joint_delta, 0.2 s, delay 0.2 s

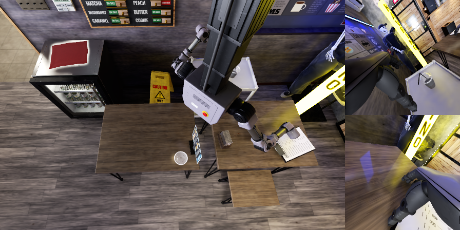R joints 7 41 71 54 -44 -3, 496 -564 754, 7 17 -98, 98 -20 3, 96, tips 16 -12 123, 26 105 124, 5 109 125, -16 107 122, -40 102 103. L joints 29 36 109 70 -80 -21, 580 301 1085, 27 -26 -93, -66 66 -37, 96, tips 15 13 123, 26 -105 125, 5 -106 126, -16 -107 122, -40 -102 103. Torso joints 450. Base. Camera -606 -230 2200, 34 29 -90, 68 -73 2

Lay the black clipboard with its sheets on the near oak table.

R458578469689502341500t499500500i500500500m500495501r500500500 L500500501500499501500t499501500i500500500m500500500r500500500l500500500 B500500500
